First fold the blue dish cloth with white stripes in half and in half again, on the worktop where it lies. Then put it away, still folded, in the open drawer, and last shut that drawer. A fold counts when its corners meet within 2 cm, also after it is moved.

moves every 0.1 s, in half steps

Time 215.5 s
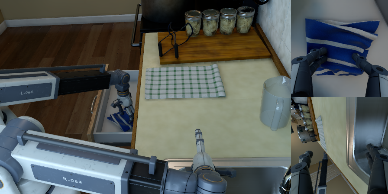C538 R525675402503553585498585447126t500424645i512573647m488574646e499641355 L456763551500600500430501572060t500539645i512462647m488462647e439691535

L501500498500464500500
L501502498500464500500t500500501
L500502500500464500500
L500500500499464502500
L501500498499464502500i500499499m500500499
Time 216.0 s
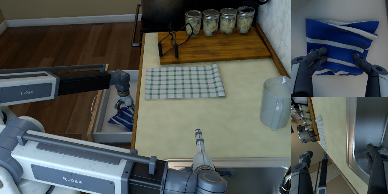C538 R525675402503553585498585447126t500424645i512573647m488574646e499641355 L456763551500600500412500548060t500539646i512462647m488462647e439691535

L503502499500464500500
L501502498500464500500
L501500498498464499500i500499500
L501500498498464499500i500500501
L501502498500464500500
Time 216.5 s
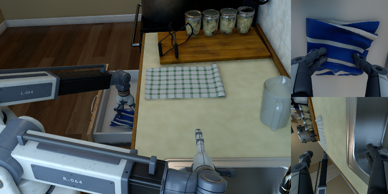C538 R525676402503553585498585447126t500424645i512573647m488574646e499641355 L457763551500600500402501519061t500539646i512461646m488462646e440691535

L501502498500464500500
L501502498500472500500
Lm500500501
hold
hold
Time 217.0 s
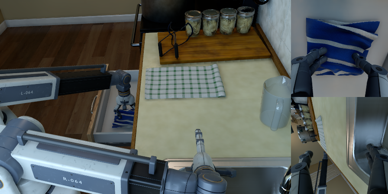C538 R525675402503553585498585447126t500424645i512573647m488574646e499641355 L457763551500600500400500505060t500539646i512462647m488462647e440691535

L499482497
L497466497t500496500i500504500m500504500
L496460494501514503500t500488500i500512500m500512500
L491466490504530506500t500488500i500512500m500512500
L487472487510544508500t500487500i500512500m500513500
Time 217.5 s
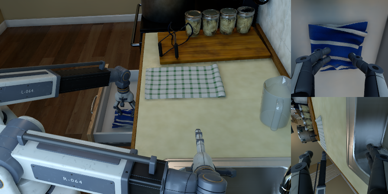C538 R525676402503553585498585447126t500424645i512573647m488574646e499641355 L456756550498600502402498517040t500529646i512472647m488472647e440686533

L484476486511552510500t500496499i500503499m500504499
L480480483511558510500t500490497i500508498m500508498
L481482481511558510500t500498500i500501500m500502500
L484488480511558510500t500493498i500505499m500505499
L485492482513558511500t500501501i500501501m500500501
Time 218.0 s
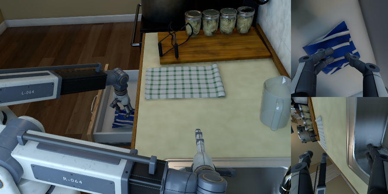C538 R525675402503553585498585447126t500424645i512573647m488574646e499641355 L452753546494599513419487557026t500521645i512478646m488479646e438682522

L484496484513558511500t500497500i500503500m500503500
L487498483513556511500t500503502i500500501m500499501
L487500481511556510500t500502501
L487502481511558510500
L487504481511558510500
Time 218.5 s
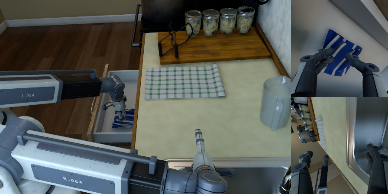C538 R525676402503553585498585447126t500424645i512573647m488574646e499641355 L448753542495596528463472589026t500522646i512479647m488479647e434683511

L487504481513558511500
L486504480513556511500
L487502483511552510500
L491502489506534506500
L496500494
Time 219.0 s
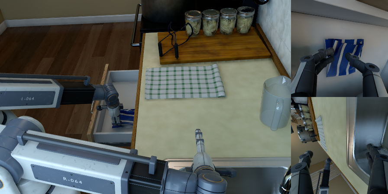C538 R525675402503553585498585447126t500424645i512573647m488574646e499641355 L446754538501593537503463593026t500522646i512479647m488479647e427685502

L498498499500502500500
hold
hold
L496506499500512500500
L495514496500524500500
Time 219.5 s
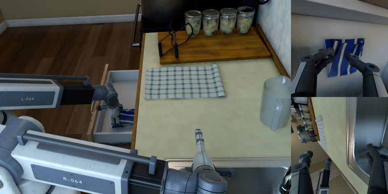C538 R525676402503553585498585447126t500424645i512573647m488574646e499641355 L446755538503593537508463593026t500522646i512479647m488479647e427685502

L495520496500526500500
L496522499501518498500
L498524499
L497522501t500497500i500503500m500503500
L499514502t500496499i500503499m500503499
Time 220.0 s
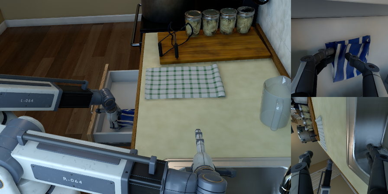C538 R525676402503553585498585447126t500424645i512573647m488574646e499641355 L445761538508593537517463591024t500521646i512480647m488480647e424690502

L499506504t500497500i500503500m500504500
L501500504t500498500m500502500
Lt500496499i500503499m500504499
L499500502t500496500i500505500m500504500
Lt500496500m500505500
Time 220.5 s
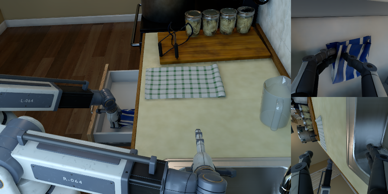C538 R525676402503553585498585447126t500424645i512573647m488574646e499641355 L446762539508593537517463591014t500516645i512485646m488485646e424691502

L499502497t500496501
L499502497t500496500i500504500m500505500
L499502496t500495500i500505500m500505500
L497500495t500495500m500505500
L497500495t500495500i500505500m500505500
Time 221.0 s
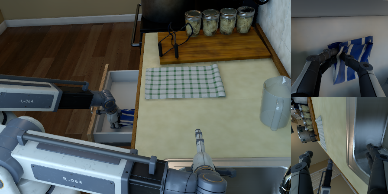C538 R525676402503553585498585447126t500424645i512573647m488574646e499641355 L445762538508593537517463591001t500509646i512490647m488491647e424692502

L497500495t500495500i500505500m500505500
Lt500495500i500505500m500506500
Lt500494500i500505500m500506500
Lt500496499i500506499m500506499
Li500504499m500504498
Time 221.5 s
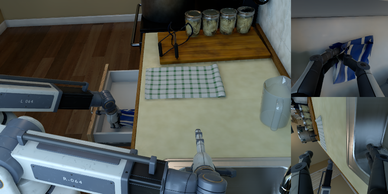C538 R525676402503553585498585447126t500424645i512573647m488574646e499641355 L445762537508593537517463591000t500507647i512494648m488494648e424692501

Lt500492497i500505498m500507497
Lt500488495i500507497m500509496
Lt500487494i500509496m500511495
L500494500t500487494
L499484497
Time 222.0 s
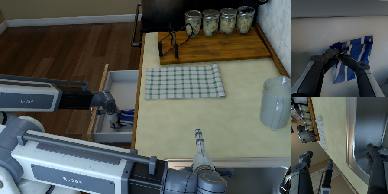C538 R525676402503553585498585447126t500424645i512573647m488574646e499641355 L445762537508593537517463591000t500507647i512494647m488494648e424692501

L500476494
L499474489
L498484487
L498498482
L498512482
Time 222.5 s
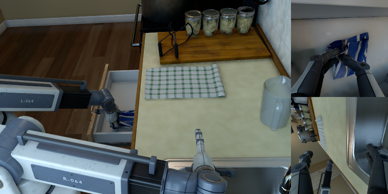C538 R525676402503553585498585447126t500424645i512573647m488574646e499641355 L445759534508593537517463591000t500507647i512494647m488494648e423689499

L499518485
L499514489
hold
hold
L498500499
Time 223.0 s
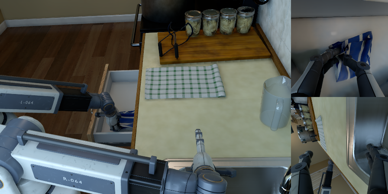C538 R525676402503553585498585447126t500424645i512573647m488574646e499641355 L445761532508593537517463591000t500507647i512494647m488494648e423691497

hold
hold
hold
L499496502493500502500i500508496
L501494503486500504500t500493496i500504498m500506497
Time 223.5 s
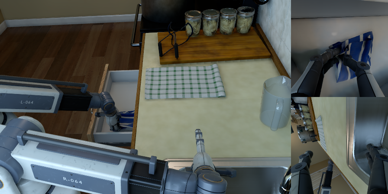C538 R525676402503553585498585447126t500424645i512573647m488574646e499641355 L445762532507593535517464592000t500507647i512495647m488494648e423691498

L501494503484500505500t500504498i500495499m500496498
L500494500484500503500t500511498i500489499m500490498
L498496499482500502500t500512499i500488500m500488499
L498496499482500502500
L501494498482502504500t500503500i500496500m500496500
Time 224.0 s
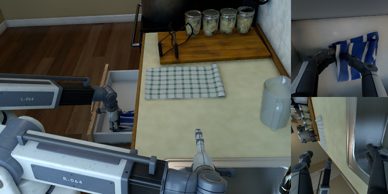C538 R525676402503553585498585447126t500424645i512573647m488574646e499641355 L445761532504598520518480596018t500518645i512483647m488483646e425689505

L499492497484502503500i500499500m500499500
L499494497489500502500
L497496497
hold
L499498497
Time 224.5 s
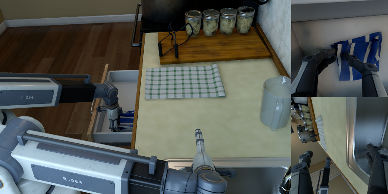C538 R525676402503553585498585447126t500424645i512573647m488574646e499641355 L445760531502599513519487597018t500518645i512483647m488483646e427687508

hold
hold
hold
L498480499
L499462504
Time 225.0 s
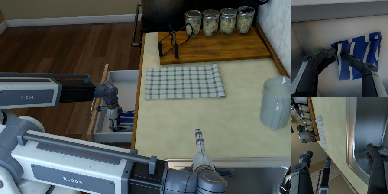C538 R525676402503553585498585447126t500424645i512573647m488574646e499641355 L445758531502599513519486597018t500518645i512483647m488483646e427687508

L496450513
L493452527
L490458535
L490466535
L494478523
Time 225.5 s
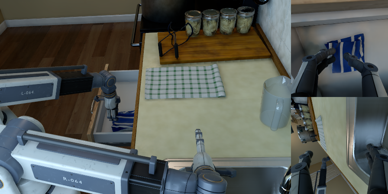C538 R525676402503553585498585447126t500424645i512573647m488574646e499641355 L443748538502599513519487597018t500518645i512483647m488483646e425678513

L497490509
hold
hold
hold
L494478500497486497500t500496500i500505500m500504500
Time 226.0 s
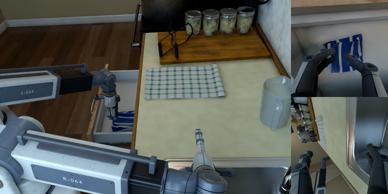C538 R525676402503553585498585447126t500424645i512573647m488574646e499641355 L443748539502599513519486597018t500518645i512483647m488483646e425677514

L489456502496472494500
L486440504492464493500t500496500m500504500
L487440502492462493500i500502499m500501499
L485442501490462492500t500495498i500504498m500504499
L480446502492462493500t500499500i500501500m500501500
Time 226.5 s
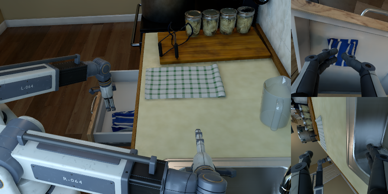C538 R525676402503553585498585447126t500424645i512573647m488574646e499641355 L440734539505600507486493599006t500512644i512489646m488488645e421666517

L475452504492462493500t500497499i500503500m500502500
L469460504492462493500t500495498i500504499m500504499
L461470504490460492500t500502501i500499501m500498501
L454478504490460492500t500503502m500499501
L447486506490462492500i500497501m500498501
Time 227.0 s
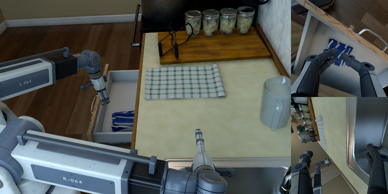C538 R525676402503553585498585447126t500424645i512573647m488574646e499641355 L431726540510600502454503589007t500512645i512489647m488488646e411659519

L442494504492462493500
L437498504492462493500
L437498504492462493500
L437498504492462493500
L437500504492462493500
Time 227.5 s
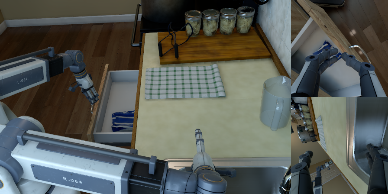C538 R525675402503553585498585447126t500424645i512573647m488574646e499641355 L416726541516599499428512568008t500513646i512488647m488488646e396658521

L437502504490460492500
L440502503490460492500
L448508504491462495500
L454518504491462495500
L463534502492462493500
